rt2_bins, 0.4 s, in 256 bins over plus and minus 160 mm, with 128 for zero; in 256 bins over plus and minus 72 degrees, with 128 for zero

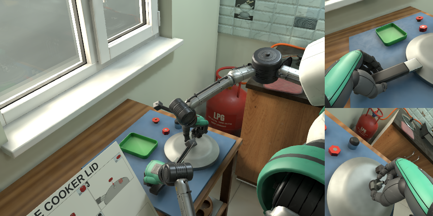R 501 -46 77, 0 0 -100, 13 -99 0, 18, tips 15 25 124, 15 72 125, 7 43 74, -10 40 66, -21 39 60. L 476 145 45, 8 -40 -91, -99 -12 -4, 26, tips 15 -25 124, 21 -66 125, 4 -66 125, -12 -66 122, -28 -65 109. Base. Camera -2 690 819, 54 -62 -56, -76 -64 -3

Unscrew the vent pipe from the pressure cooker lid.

0 128 128 128 128 128 128 236 128 132 127 129 122 127 128 128 128 128 128 128 128 128 128 128 128 128 128 128 128 226 127 127 128 128 128 128 128 128 128 128 128 128 128 129 128 128 128 128
